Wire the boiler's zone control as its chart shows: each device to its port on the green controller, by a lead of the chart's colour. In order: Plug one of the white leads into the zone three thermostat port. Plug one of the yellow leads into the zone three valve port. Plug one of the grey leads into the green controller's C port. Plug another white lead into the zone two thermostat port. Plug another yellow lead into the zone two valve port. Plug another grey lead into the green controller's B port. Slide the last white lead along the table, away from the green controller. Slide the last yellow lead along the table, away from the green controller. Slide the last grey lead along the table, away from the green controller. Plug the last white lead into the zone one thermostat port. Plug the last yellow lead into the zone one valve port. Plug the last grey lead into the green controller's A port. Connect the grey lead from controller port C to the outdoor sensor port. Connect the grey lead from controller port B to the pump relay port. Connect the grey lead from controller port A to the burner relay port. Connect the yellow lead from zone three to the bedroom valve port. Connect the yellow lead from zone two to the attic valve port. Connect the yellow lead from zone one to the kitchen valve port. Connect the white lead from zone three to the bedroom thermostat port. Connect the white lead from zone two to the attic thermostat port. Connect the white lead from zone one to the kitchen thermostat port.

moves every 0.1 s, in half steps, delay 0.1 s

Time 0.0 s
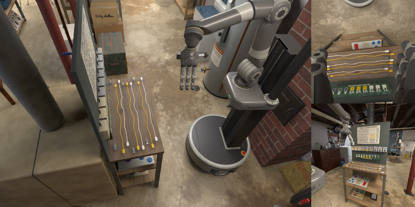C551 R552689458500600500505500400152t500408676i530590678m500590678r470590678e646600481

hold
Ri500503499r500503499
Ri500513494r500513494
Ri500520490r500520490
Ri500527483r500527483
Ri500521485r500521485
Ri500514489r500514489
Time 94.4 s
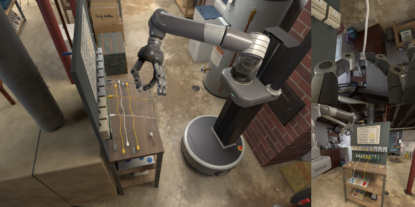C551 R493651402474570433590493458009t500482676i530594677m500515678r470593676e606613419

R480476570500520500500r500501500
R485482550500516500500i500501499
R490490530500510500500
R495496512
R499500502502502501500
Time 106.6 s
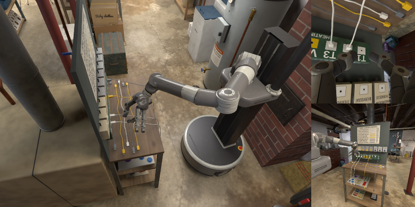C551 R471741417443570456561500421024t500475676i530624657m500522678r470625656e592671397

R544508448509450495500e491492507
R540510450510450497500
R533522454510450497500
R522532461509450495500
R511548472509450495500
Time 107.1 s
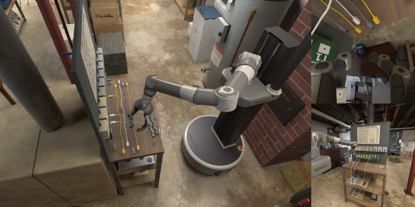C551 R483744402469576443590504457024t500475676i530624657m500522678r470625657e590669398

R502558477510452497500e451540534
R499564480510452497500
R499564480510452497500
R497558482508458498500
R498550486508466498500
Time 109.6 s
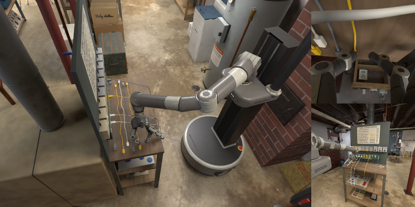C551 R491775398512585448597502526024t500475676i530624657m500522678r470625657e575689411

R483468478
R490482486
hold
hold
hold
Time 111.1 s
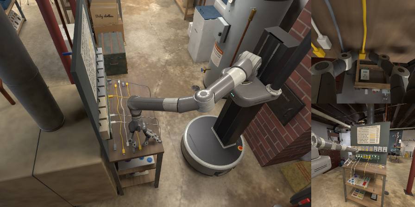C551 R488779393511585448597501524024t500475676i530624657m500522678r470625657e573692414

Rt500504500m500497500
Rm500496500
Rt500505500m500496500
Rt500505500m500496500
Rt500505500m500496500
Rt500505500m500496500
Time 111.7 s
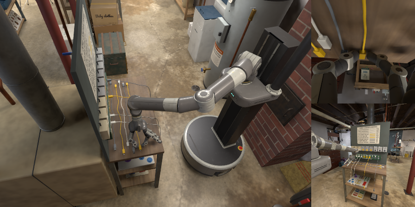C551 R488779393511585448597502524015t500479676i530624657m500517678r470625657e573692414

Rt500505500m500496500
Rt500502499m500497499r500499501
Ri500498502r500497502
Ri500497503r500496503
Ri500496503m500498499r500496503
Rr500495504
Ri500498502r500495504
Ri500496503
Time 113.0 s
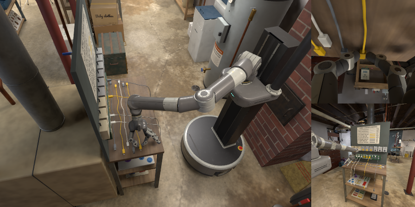C551 R488777394511585448597501524012t500481676i530617663m500516678r470616664e574691413

R548482510499498511500i500502498
R573496517495498514500e575494434
R591502521494498516500e585498433
R595504521495496518500i500498501e585498441
R593504522497496518500e582496450
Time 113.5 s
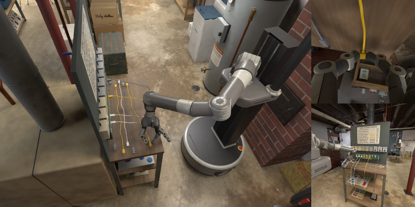C551 R506774397500584445596515524012t500481676i530619662m500516678r470616664e590688398

R589508521496498516500e572502461
R566516515497498511500e553510475
R544524511497498505500e530514488
R521526507494496500500
R505522503489494497500
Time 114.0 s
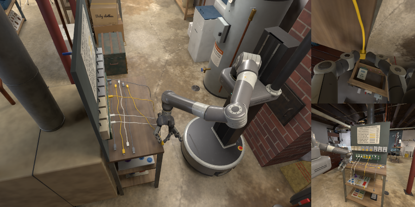C551 R525778402492581442593528525012t500481676i530616664m500516678r470616664e607690389

R497516503480492495500
R497514505471490493500
R497512505471488491500
R497510505475490492500
R498508501484494496500
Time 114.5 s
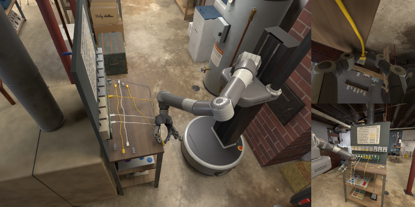C551 R524781402501566425592529527012t500481676i530615664m500516678r470616664e591687397

hold
hold
Rt500503499m500494498
Rt500510497i500498501m500484494r500498502
Rt500517493i500494504m500474487r500493505
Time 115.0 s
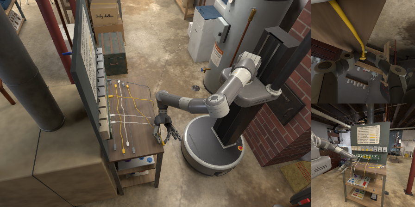C551 R524782402502563422592530527011t500481675i530615664m500516678r470616664e586687401

R502502499t500521491i500492505m500469484r500492505
R502494499i500492505r500492505
R502482499t500521491i500492505r500492505
R499472498501500498500t500516493i500492504m500477489r500492505
R499468496t500510496i500492504m500485494r500492505
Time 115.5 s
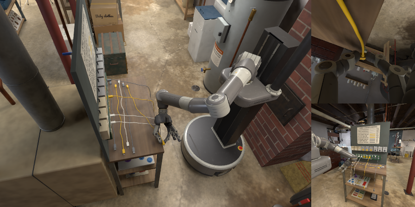C551 R524779402503563422592529527008t500482675i530605671m500514677r470605671e586685401

R497460488501502498500t500509497i500493504m500487495r500493503e512476490
R494452479501502496500i500495503r500496502
R493436467501504496500i500495503r500498501
R489422460502506493500t500511496i500497501m500483493r500497501
R490412455504506491500t500514495m500480491r500498500e531442485
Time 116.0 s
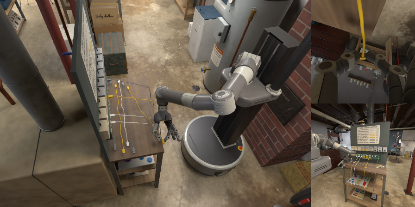C551 R523765396503564423594525524010t500482676i530595676m500515677r470597676e590676398

R489410451502506491500t500516494m500477489r500498500e534444487
R489408451502506493500t500517493m500474487e534446488
R489408451502504493500t500519491m500470485
R489408451502506491500t500520491m500469484
R489410453502506491500
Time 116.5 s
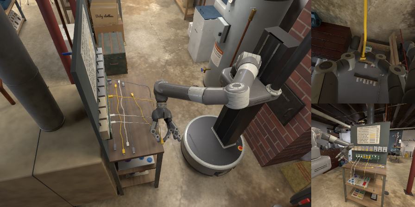C551 R520739383503566425597517520008t500483675i530594676m500515677r470594676e599660394

R489408453502506493500e527454501
R489408451502506493500e527460501
R489408451502506493500
R487408452502506491500
R489408451502506491500
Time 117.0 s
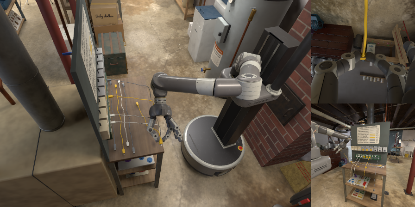C551 R516714369504568426599509514008t500483675i530594676m500515677r470594676e606646395

R489410453502506493500e511464511
R489410451502506493500e508470512
R489408451502506493500e502468516
R489408453502508491500e497468519
R488408456502508491500e491472521
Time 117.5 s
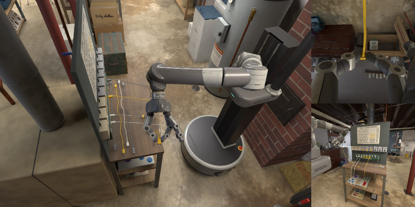C551 R513688356505569428600501508008t500483675i530594676m500515677r470594676e608635399

R487412460500508494500
R486418473501510496500
R484428500501514496500
R479440531499516496500t500517492m500472486
R475454561498522499500t500515493i500500501m500475488r500499501
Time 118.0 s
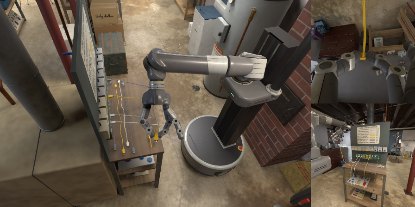C551 R509666350502571429600495497008t500483675i530594676m500515677r470594676e606628406

R473464582498526501500t500513495i500499501m500478490e517478508
R475468590500526500500t500510496m500483492e514482506
R474470592500528500500t500509496m500484493e509482510
R472470593500528500500t500510496m500482492
R472470593502526499500t500510496m500484493
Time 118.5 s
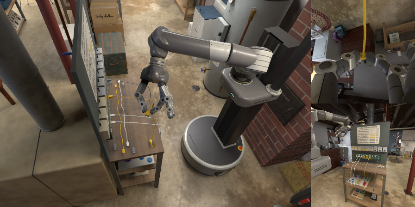C551 R501656374484570430596494472009t500482675i530593677m500515677r470593677e609621409

R472468593502528499500t500512495i500501500m500481491r500501500
R471470591500528500500t500509497i500500499m500486494e498490509
R476474579500524500500t500511496m500483493
R479478566502520499500t500509497m500486494
R484484548502514499500i500501500
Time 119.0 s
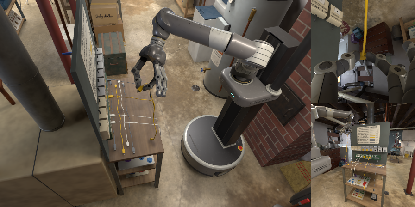C551 R493648398468570436586493449009t500482676i530593676m500515677r470594677e609617413

R491490529500508500500
R497496511
R499500502502502501500
R500500500
hold
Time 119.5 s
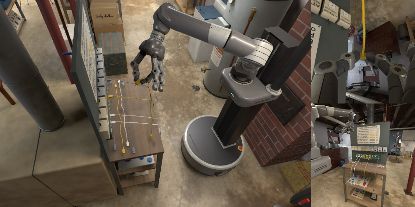C551 R491646404464570439583494444010t500482676i530594676m500515677r470594677e608616414

hold
R500490500
R500476500
R501452502
R502430501e497478526
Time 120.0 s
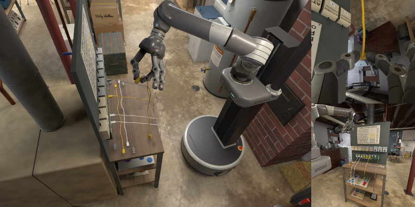C551 R492642403464571439583494444010t500482676i530594676m500515677r470594677e608615415

R507418504e498474530
R512416507e501470535
R519430509e509472531
R525450514e514478521
R527472515r500500499e519482509
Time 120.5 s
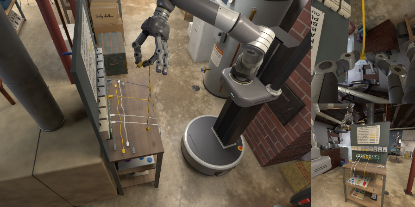C551 R495622405464571439583495444010t500482676i530594676m500515677r470594677e609608423

R529490521e523486502
R531498529e525488501
R532502535499500498500e524488504
R533502543
R532502549t500511496i500501500m500483493
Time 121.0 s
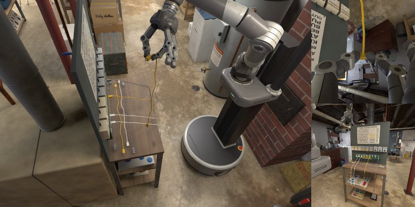C551 R504620413464570439583494444010t500482676i530594676m500515677r470594676e616604424

R532502556t500513494m500480491
R534504563i500499500
R534504570i500499500
R533504574t500515494m500476489
R533504574t500517493m500473487e507488519
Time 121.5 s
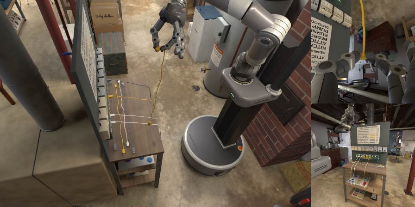C551 R513620430464570439583494444009t500482675i530594676m500515677r470594676e622599428

R530504573t500519492m500471485
R526504572t500520491m500469484
R522504571t500519492m500471485
R514504567t500514494m500477489r500499501
R507504562
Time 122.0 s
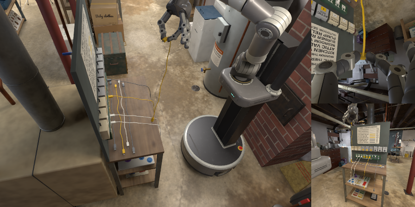C551 R520621450464570439583494444008t500483675i530594676m500515677r470594676e623595435

R505508557t500509497i500498501m500485494r500498501
R502512553500502500500t500508497i500499500m500486494r500499500
R496526545500506500500e478506502
R490546538502510499500i500501500r500501500e470516483
R483570528502514499500e466526468
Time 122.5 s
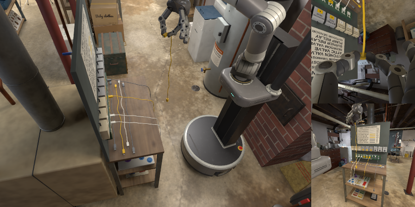C551 R521626465462570439581494442009t500482675i530593677m500515677r470593677e619594441

R479588522500518500500t500510496i500501500m500485493r500501500e461536455
R476598517500520500500t500512495m500481491
R472602510502522499500t500514494m500478490
R469602502502520499500t500516493m500475488
R470602498502520499500t500518492m500472486e459556449
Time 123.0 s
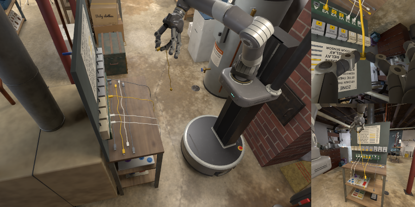C551 R514652470453570447570493429009t500482675i530594677m500515677r470594677e608603430

R468600496500518500500t500520491m500469484e460558453
R464600496501516502500e462558461
R464598496502516499500e463558465
R464598496502516499500e464558468
R463598494501514502500e465560472
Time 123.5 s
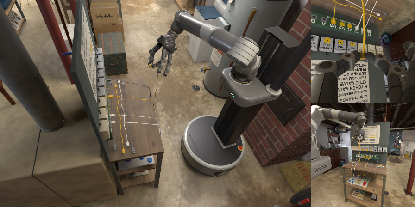C551 R504680469445570455558493419008t500483675i530594677m500514677r470594677e597618420

R463600494500514500500e468562474
R463598494502514499500e470562475
R463598494502514501500e471562479
R461596492501514502500e474564480
R456592491500514500500e474566482
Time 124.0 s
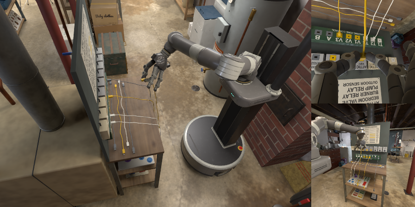C551 R493709468440570462547493412008t500483675i530594677m500514677r470594677e587635414

R449580489500514500500e477562486
R442566487500512500500e480558489
R433552483500512500500e481554493
R424538480501510502500e481552497
R419534479501510502500
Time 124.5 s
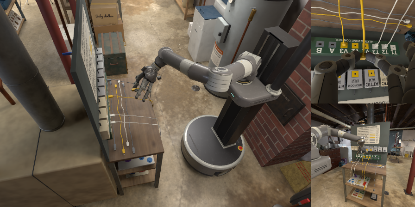C551 R477728466436571470536493407008t500483675i530594677m500514677r470594677e580651411

R419532479500510500500
R424528480501510502500
R435524481501508502500e485544504
R454516484501506502500
R470510490
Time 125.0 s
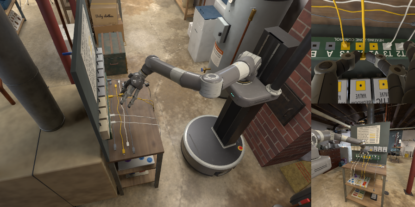C551 R458737462434571476528493404008t500483675i530594677m500514677r470594677e574664413

R485502492t500519492m500471485
R495500495t500513495i500499500m500479491r500499500
Rt500508497i500498501m500486494r500498501
Ri500499500r500499500
Rm500486494r500501500
